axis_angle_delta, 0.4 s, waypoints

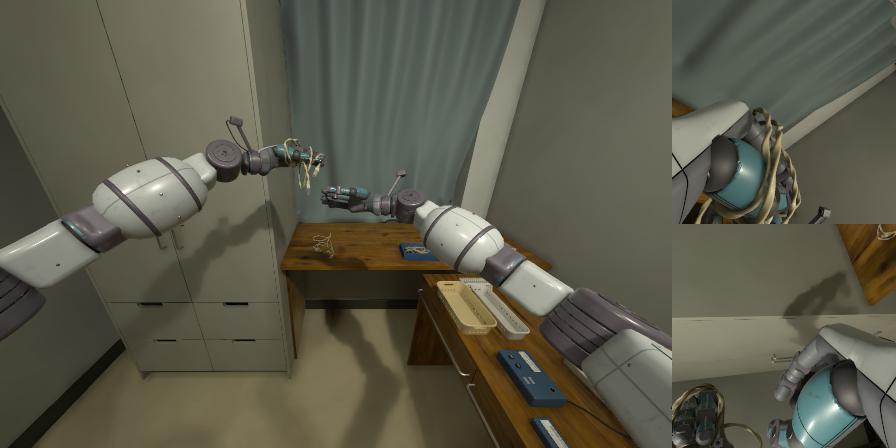R 870 20 587, -27 91 33, 77 41 -50, 23, tips 22 36 153, 30 80 154, 6 80 154. L 858 51 693, -9 -99 -10, -100 9 0, 0, tips 21 -44 154, 29 -63 155, 7 -59 154. Base. Head 0 23. Camera 179 0 770, 92 0 -39, 0 -100 0

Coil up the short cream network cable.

right position: -1.0 4.4 1.3; rotation: 0.36 0.93 0.03 3.7; gripper: 2.6; thumb: -0.1 -0.2 0.0; index: 0.0 0.2 0.0; middle: 0.0 0.2 0.0
left position: -0.1 0.1 0.1; thumb: 0.3 -3.5 -1.4; index: 0.0 2.3 -0.9; middle: 0.0 0.7 -0.4
base: 0.0 0.0 0.0
head: 0.0 0.7
